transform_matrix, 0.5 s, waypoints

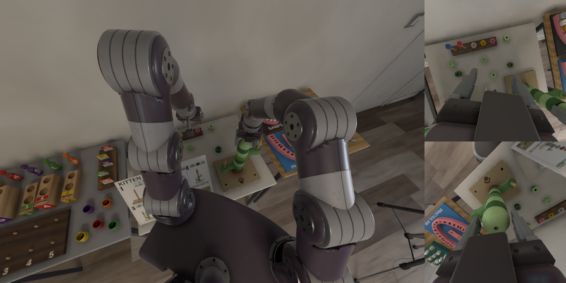R 427 57 330, 0 0 -100, -29 96 0, 69. L 413 317 382, 40 15 -90, 35 -94 0, 78. Base. Head 25 57. Camera 6 31 946, 50 23 -84, 42 -91 0
right matrix: -0.957 -0.289 0.000 0.427 -0.289 0.957 0.001 0.057 0.000 0.001 -1.000 0.330; gripper: 0.069
left matrix: 0.845 0.350 0.404 0.413 0.316 -0.937 0.151 0.317 0.431 0.000 -0.902 0.382; gripper: 0.078
base: 0.000 0.000 0.000
head: 0.430 0.990

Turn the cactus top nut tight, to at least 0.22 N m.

right matrix: -0.923 -0.384 0.006 0.426 -0.384 0.923 0.002 0.057 -0.007 0.000 -1.000 0.330; gripper: 0.052
left matrix: 0.845 0.350 0.403 0.413 0.316 -0.937 0.152 0.317 0.431 -0.001 -0.902 0.382
base: 0.000 0.000 -0.001
